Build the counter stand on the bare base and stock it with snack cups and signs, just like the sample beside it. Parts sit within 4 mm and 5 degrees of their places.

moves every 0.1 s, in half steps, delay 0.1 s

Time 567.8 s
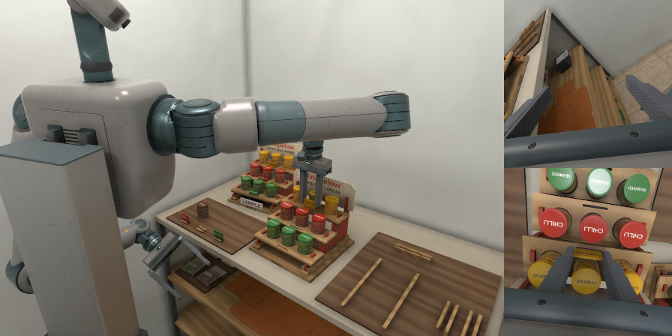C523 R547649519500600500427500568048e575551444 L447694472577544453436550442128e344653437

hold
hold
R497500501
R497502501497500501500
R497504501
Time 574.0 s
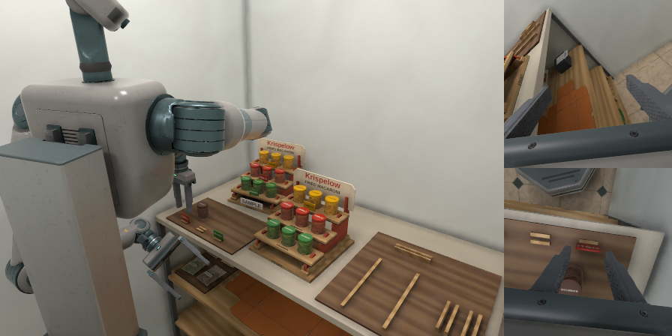C523 R425675555500600499425500566058e499578526 L447694472577544453436550442128e344653437

R501544498500500500500
R501534498
hold
hold
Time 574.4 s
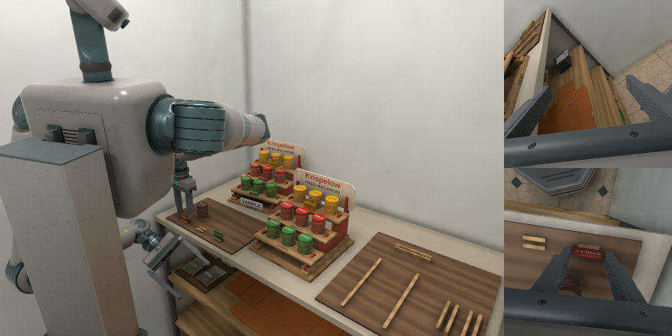C523 R425682555500600499425501566058e497583525 L447694472577544453436550442128e344653437

R501500498
hold
hold
R501498498500500500482
hold
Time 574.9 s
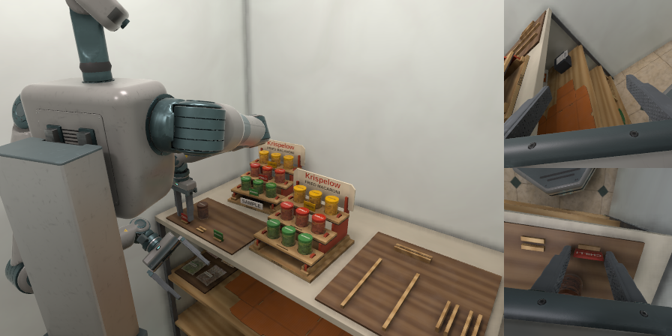C523 R425683555500600499425500566048e497583525 L447694472577544453436550442128e344653437

hold
hold
R499490497
R499476497
R506460494
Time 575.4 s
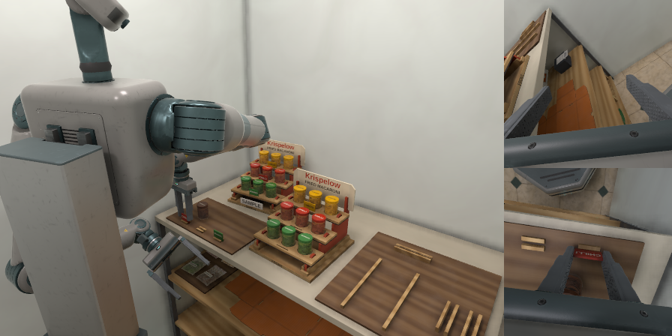C523 R425682555500600499425500566048e498582526 L447694472577544453436550442128e344653437

R517448484
R540444466
R563444446
R584450432
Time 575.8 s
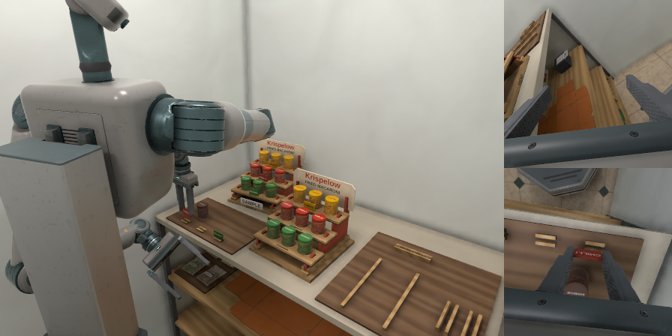C523 R430673550500600500425500566048e506576525 L447694472577544453436550442128e344653437

R596458425498502499500
R605466424
R607470424
R608470427e607466439
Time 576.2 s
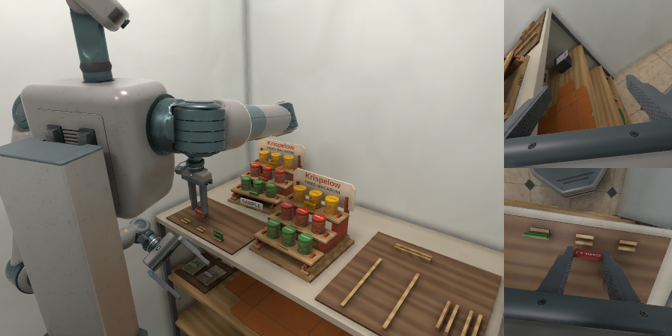C523 R448666538500600500425500566048e525570517 L447694472577544453436550442128e344653437

R609470431e605466432
R611470434e603464425
R612472436498502499500e601466416
R613472441e597460411
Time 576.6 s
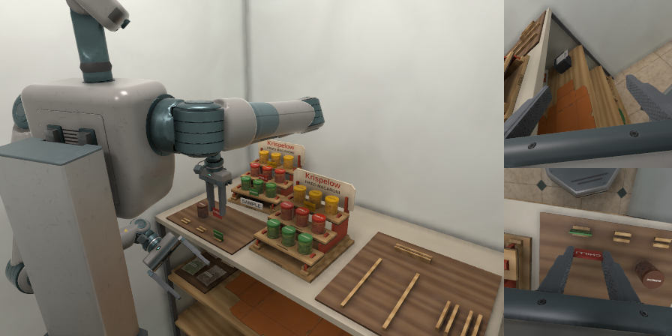C523 R467661526500600500425500566048e543564504 L447694472577544453436550442128e344653437

R616472444
R617472448
R618472451
R619472453501502498500
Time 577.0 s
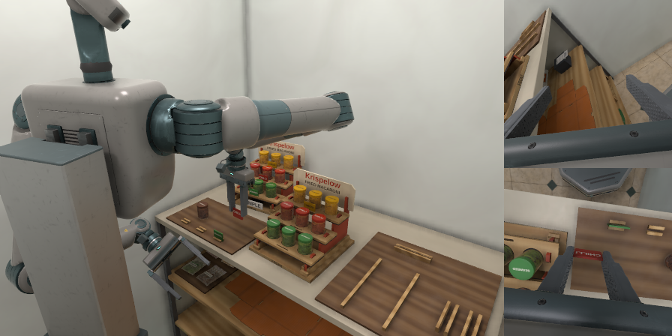C523 R487657517499600499426500567048e559558485 L447694472577544453436550442128e344653437

R619472455e570464375
R619472459e562464375
R620474464
R623478469
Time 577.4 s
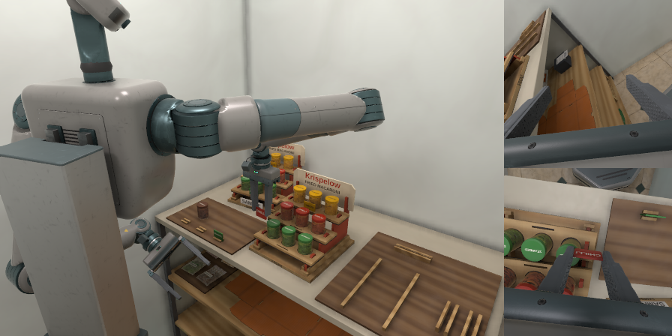C523 R509652510499600500426500567048e571552462 L447694472577544453436550442128e344653437

R624486471
R615504475
R596524480501502498500e511504430
R567538487
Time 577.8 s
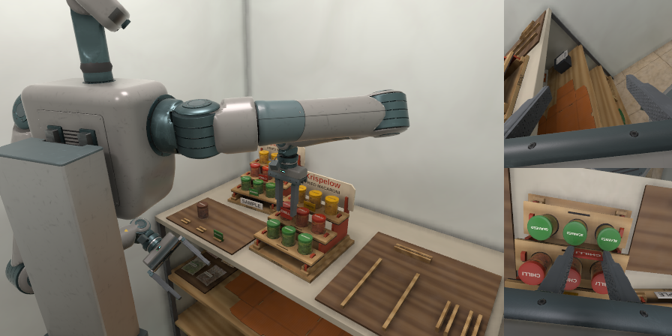C523 R529653505499600499426500568048e575551443 L447694472577544453436550442128e344653437

R535540494
R513532498
hold
hold
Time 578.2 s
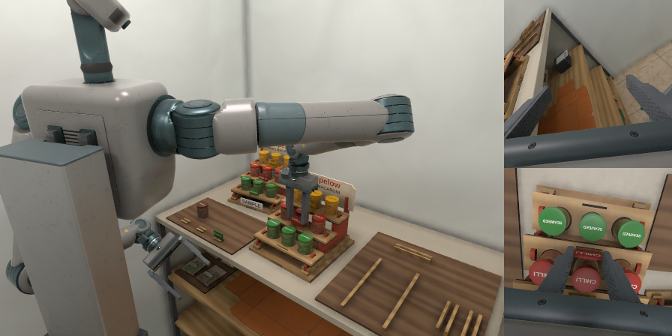C523 R534659505500600500427500568048e576553442 L447694472577544453436550442128e344653437

hold
R497498497
hold
hold
hold
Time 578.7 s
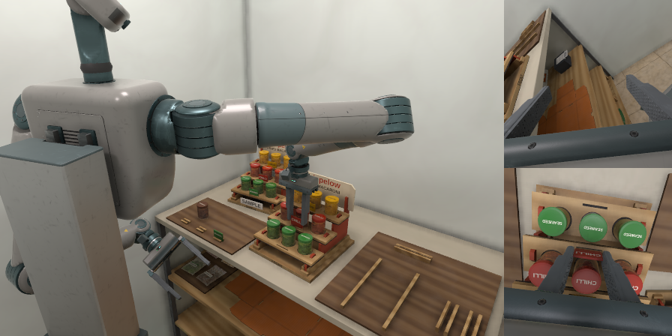C523 R534659505500600500427500568048e576553441 L447694472577544453436550442128e344653437

R494498500
hold
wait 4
R496502499498500499500
R496504499
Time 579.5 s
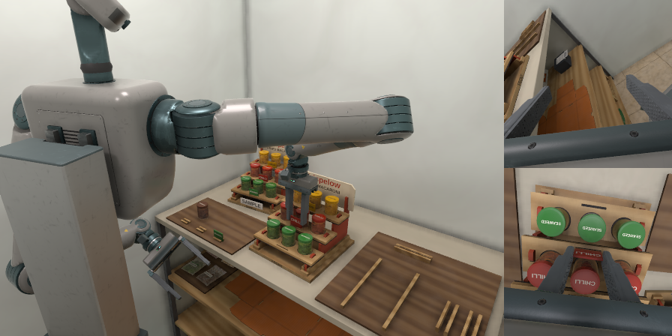C523 R534659505500600500427500568048e576553442 L447694472577544453436550442128e344653437

R496508499
R498508499
R498508499
R498498499
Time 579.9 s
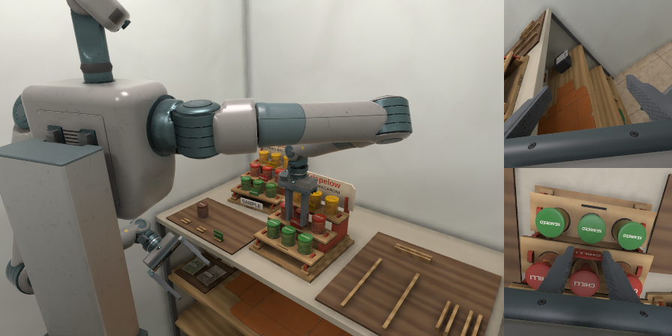C523 R533660505500600499427501568048e575554443 L447694472577544453436550442128e344653437

hold
hold
hold
hold
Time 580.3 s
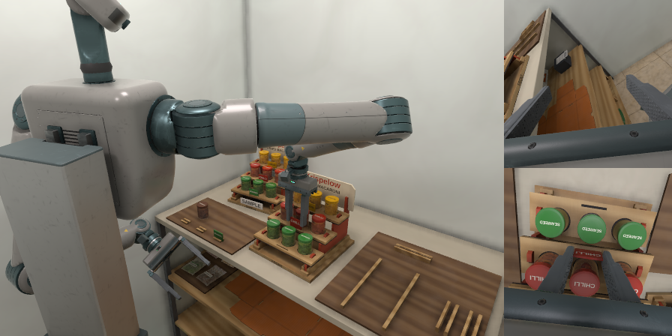C523 R534660505500600499427501568048e575554443 L447694472577544453436550442128e344653437

hold
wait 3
R496498499502500501500
R496500499504498499500
hold
